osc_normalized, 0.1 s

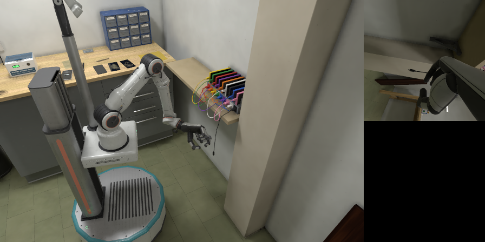R 581 -22 674, 18 -89 -43, 98 11 18, 10, tips 24 44 154, 25 89 157, 9 62 105, -14 57 94, -30 56 84. Base. Camera 271 -1059 1728, 13 78 -61, 98 -18 -1

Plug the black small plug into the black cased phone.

[0.075, 0.031, -0.086, -0.082, 0.055, 0.081, 0.85, 0.000, 0.000, 0.000, 0.000, 0.000, 0.000, 0.000, 0.000, 0.000, 0.000, 0.000, 0.000, 0.000, 0.000, 0.000, 0.000, 0.000, 0.000]
